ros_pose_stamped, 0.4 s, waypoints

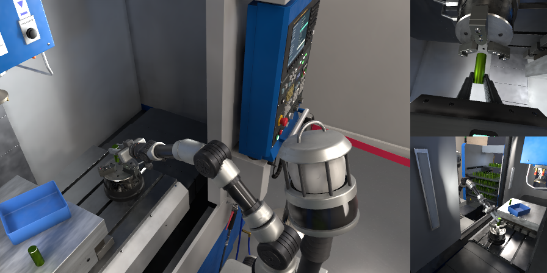R 845 -149 66, 88 -16 -44, 18 98 0, 29. Camera -105 697 1121, 38 -67 -64, -87 -49 -1
pose: {position: {x: 0.8454, y: -0.1492, z: 0.0657}, orientation: {x: 0.077, y: 0.844, z: -0.048, w: 0.528}}
gripper: {position: 0.0291}

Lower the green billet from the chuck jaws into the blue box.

pose: {position: {x: 0.8552, y: -0.0938, z: 0.1482}, orientation: {x: 0.051, y: 0.846, z: -0.032, w: 0.531}}
gripper: {position: 0.0191}
